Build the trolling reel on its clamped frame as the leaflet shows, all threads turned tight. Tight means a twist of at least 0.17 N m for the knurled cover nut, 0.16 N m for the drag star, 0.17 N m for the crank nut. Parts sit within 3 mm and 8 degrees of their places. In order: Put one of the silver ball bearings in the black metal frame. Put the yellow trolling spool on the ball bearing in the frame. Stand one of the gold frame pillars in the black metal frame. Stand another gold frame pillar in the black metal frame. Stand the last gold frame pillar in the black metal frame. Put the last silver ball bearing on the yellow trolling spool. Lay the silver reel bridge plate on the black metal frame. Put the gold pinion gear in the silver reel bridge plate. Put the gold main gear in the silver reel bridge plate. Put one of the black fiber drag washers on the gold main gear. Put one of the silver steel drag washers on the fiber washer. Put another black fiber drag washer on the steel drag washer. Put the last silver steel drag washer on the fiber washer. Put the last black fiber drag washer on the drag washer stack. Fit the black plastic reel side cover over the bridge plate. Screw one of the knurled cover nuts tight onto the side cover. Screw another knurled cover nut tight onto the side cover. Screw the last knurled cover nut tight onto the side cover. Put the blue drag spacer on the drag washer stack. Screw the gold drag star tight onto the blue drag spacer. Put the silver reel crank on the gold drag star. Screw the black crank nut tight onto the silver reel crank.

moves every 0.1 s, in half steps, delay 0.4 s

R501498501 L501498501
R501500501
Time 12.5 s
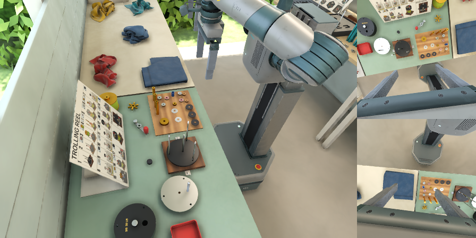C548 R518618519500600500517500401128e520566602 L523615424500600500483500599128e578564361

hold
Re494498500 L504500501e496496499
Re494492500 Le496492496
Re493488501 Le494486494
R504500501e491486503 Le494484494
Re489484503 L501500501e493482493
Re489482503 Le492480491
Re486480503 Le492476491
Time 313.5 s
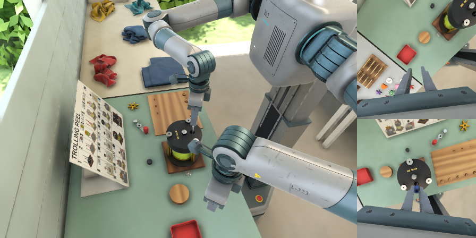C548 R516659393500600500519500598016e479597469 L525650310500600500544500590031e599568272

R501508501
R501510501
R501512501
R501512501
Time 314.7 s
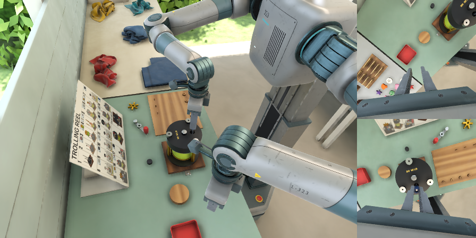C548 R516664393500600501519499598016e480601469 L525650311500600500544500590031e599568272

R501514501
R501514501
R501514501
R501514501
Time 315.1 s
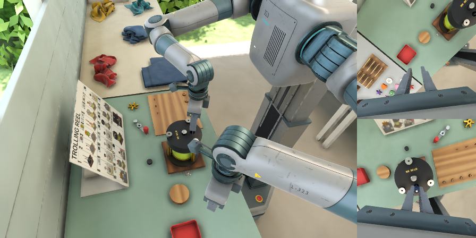C548 R516667393500600501519499598016e480603469 L525650311500600500544500590031e599568272

R501514501
R501514501
R501512501
R501510501
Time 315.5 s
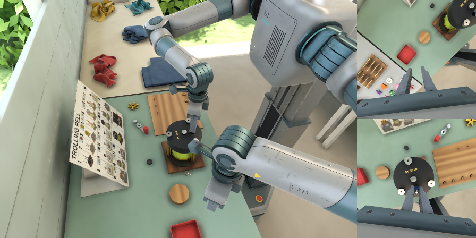C548 R516669393500600501519499598016e480604470 L525650310500600500544500590031e599568272

R501508501
R501508501
hold
hold
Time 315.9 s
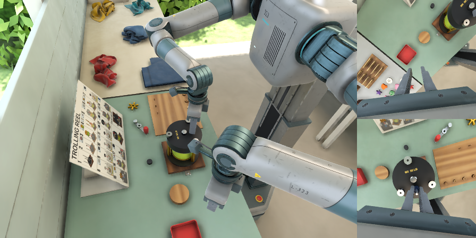C548 R516672393500600501519499598016e481606470 L525650311500600500544500590031e599568272

hold
R501500501499500501512
hold
hold
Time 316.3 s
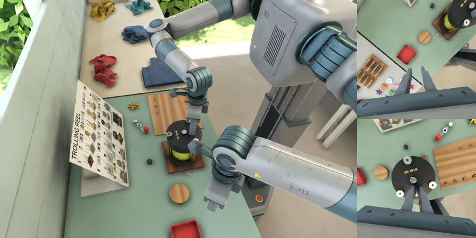C548 R516673393500600501519499598016e481606470 L525650310500600500544500590031e599568272

hold
R503496503
R503484503
R503468503
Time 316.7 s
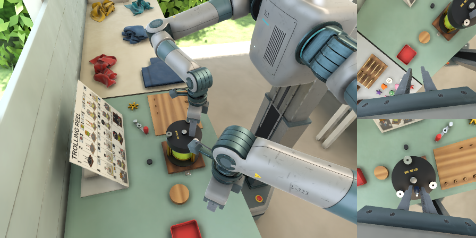C548 R516673393500600500519500598028e481606470 L525650310500600500544500590031e599568272

R501444501
R499426504
R480418525500486500500
R454424550500468500500
R424454580500448500500
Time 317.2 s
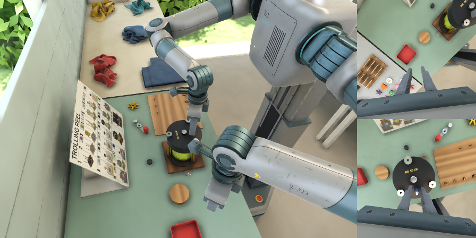C548 R516668393500600500519500598028e480604470 L525650310500600500544500590031e599568272

R403486603500436500540
R391514615501426499540
R388532617501418499540
R390542616500412500517e501490636
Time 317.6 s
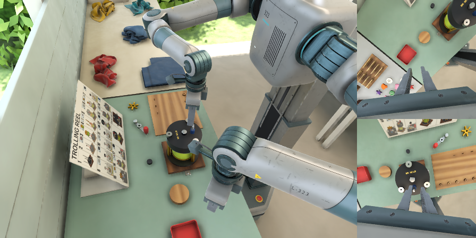C548 R510658399499600500505500600028e477596477 L525650310500600500544500590031e599568272

R388548615500410500500
R388552615499408501500
R390556616500406500500
R391562615500406503500
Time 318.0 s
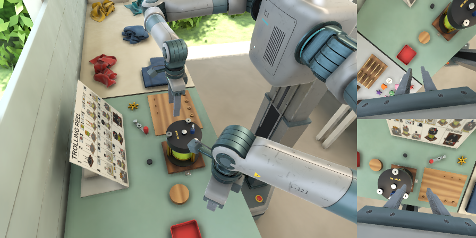C548 R492662417500600500462500592077e475594500 L525650311500600500544500590031e600568272

R393566613500406503500
R394570609500406503500
R395572608500408500500
R397578606500410500500
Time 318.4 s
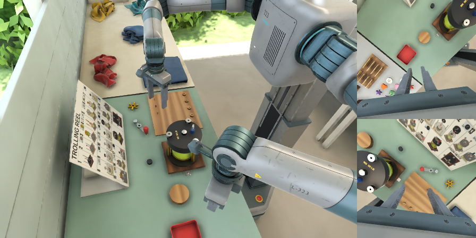C548 R473671435501600500421501561077e478594520 L525650311500600500544500590031e600568272

R401584605499412501500
R411590595500420503500
R421592582500428503500
R441588563500442503500e506530494
